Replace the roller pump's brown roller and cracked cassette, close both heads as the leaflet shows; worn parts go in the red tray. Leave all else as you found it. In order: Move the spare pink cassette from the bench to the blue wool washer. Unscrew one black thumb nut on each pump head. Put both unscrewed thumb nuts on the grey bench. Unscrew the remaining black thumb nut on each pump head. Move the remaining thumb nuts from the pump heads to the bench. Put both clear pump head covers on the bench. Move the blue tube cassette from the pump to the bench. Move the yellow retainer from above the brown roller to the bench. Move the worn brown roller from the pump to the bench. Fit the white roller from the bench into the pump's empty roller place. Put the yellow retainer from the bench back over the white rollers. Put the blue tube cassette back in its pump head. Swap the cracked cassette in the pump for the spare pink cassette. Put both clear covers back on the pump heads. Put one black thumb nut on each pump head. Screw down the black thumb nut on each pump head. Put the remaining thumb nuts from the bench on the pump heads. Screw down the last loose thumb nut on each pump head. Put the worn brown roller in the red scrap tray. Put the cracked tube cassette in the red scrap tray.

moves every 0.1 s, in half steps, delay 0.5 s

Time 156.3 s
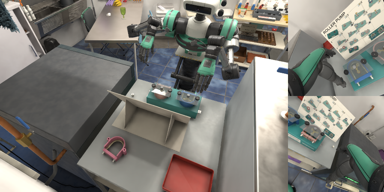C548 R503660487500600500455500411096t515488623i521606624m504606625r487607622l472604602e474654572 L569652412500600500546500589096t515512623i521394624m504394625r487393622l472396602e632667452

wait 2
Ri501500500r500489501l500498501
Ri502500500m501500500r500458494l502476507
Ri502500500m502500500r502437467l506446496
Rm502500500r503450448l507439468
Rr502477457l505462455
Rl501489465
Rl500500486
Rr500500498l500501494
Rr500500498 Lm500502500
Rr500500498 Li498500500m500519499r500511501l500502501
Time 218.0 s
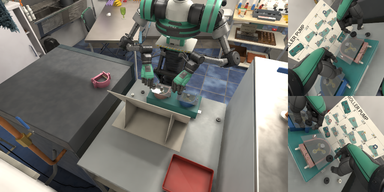C548 R503682441500600500509500400016t511524625i516568625m507544574r490540566l478539560e461660533 L546680429500600500581500559010t521469624i515432626m506457574r490460566l479461560e638660475

R507496439t501500500i501492499 L451498468
R469496467i500498500 L454498510i499501500
R444498492i500501500 L463498538
R439498493 L460498546i500499500
R444500511t493500501 L478498552t507497500
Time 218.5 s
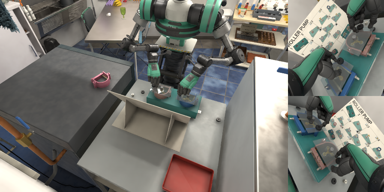C548 R515682442500600500509500400016t514525624i515570626m507544574r490540566l478539560e465662532 L553680419500600500581500558015t516474625i515430626m506457574r490460566l479461560e643656475

R452502553t486500501 L520500556t509491500
R474502562t482504500 L543502533t505494499
R521502534t489504499 L538500491t502499500
R551500508t496502499 L536498461
R564498506t500501500 L542500453t499501500
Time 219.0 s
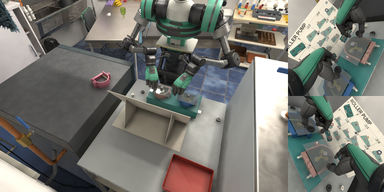C548 R510681435500600500509500400017t533523624i515568625m507544574r490540566l478539560e465660527 L544680423500600500581500558023t509482625i515432626m506457574r490460566l479461560e635660472

R564500492t502500500 L528500447i499504499
R542500453i502489499 L482500449500498500500i499509499
R505496442i501494499 L449496472
R466498468i500498500 L452498510i500501500
R444498492i500499500 L461500537
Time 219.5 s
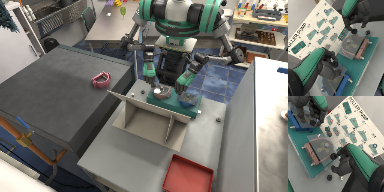C548 R508681444499600499507499400020t513526624i513578626m507544574r490540566l478539560e462661534 L550679425500600500582500558018t516474624i516425627m506457574r490460566l479461560e643657476

R440498494 L460500546
R444500511t493499500 L479500550t507496500
R451502550t486500500 L521500555t509490500e536500536
R475502560t483504500e471500552 L544500531t505494500
R523502535t490504499 L537500492t502499500
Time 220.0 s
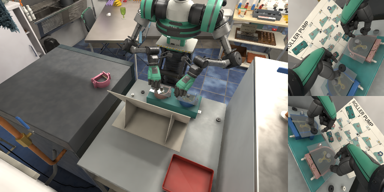C548 R513681435500600501509501400015t522526624i515568625m507544574r490540566l478539560e468661526 L547680418500600500581500559017t510476624i515432626m506457574r490460566l479461560e637658471

R550498510t497502500 L535498462t500501500
R564498506 L542500453i499500500
R564500492 L526502450i499505499
R544500454t501500500i502489499 L480502453i500509498
R505496442i501494499 L449496472i500502499
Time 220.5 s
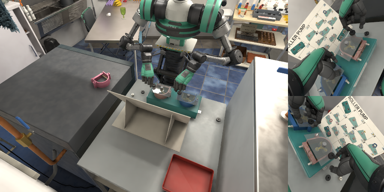C548 R505681444500600500509500400017t516524624i515568625m507544574r490540566l478539560e461661535 L549679429500600499581501559014t516473624i516432626m506457574r490460566l479461560e642658476

R466498468i500499500 L453498509
R442500491 L461500537
R440498494 L460498546
R444500511t493499500 L480498549t507494500
R451502550t487501500 L524500550t506489499
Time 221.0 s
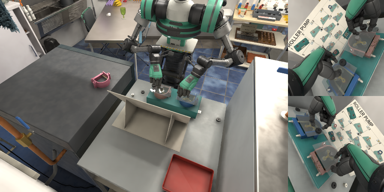C548 R517681437499600500509500400015t515525624i515569625m507543574r490540566l478539560e467662528 L551680417499600500581500559015t515475624i515432625m506457574r490460566l479461560e641657472

R479502558t485507500 L547502531t502496500
R527502533t492504499 L540500492t500499500
R553500509t497502500 L535498462t499501500
R563498508 L541500455
R558500505 L535502458t499501500i499506500
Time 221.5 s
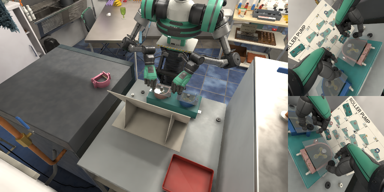C548 R506681437499600500509500400021t524520625i515568625m507543574r490540566l478539560e464660529 L545679426499600499581501559017t515476625i515432625m506457574r490460566l479461560e635660472

R529500487i502489499 L502502473
R497498475i500495499 L472498492i500503500
R466498479i500499500 L460498516i500501500
R461500488 L468500522
hold
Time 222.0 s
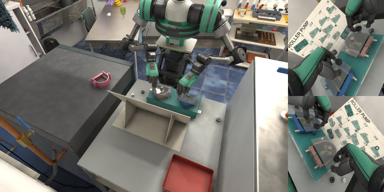C548 R511681443500600500508500400020t514526624i514578626m507544574r490540566l478539560e464662533 L552679423500600499581501559019t516474624i515424626m506457574r490460566l479461560e645655475

L500498504
R503498502
L502500501
Rt501505500i500495500 Lt500495500i500506500
hold
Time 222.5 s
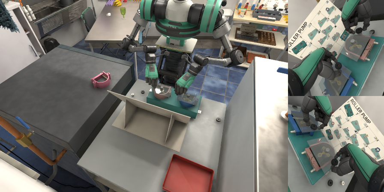C548 R510681439500600500509500400015t515526624i515568625m507544574r490540566l478539560e465662530 L548680423500600500581500559016t515475624i515432626m506457574r490460566l479461560e641657473

Rt500505500i500495500 Lt500495500i500507500
Rt500502499i500497499 Lt500499500i500504499
Rt500504499i500495499m500500498r500500498l501500498 Lt501496499i501506498m500500498r500499498l500500499
Rt500505499i500494499m500500497r500500497 Lm500500497r500500497l500500497
R500498500t500506499m500500497l501500497 L500498500t500496499m500500497r500500497
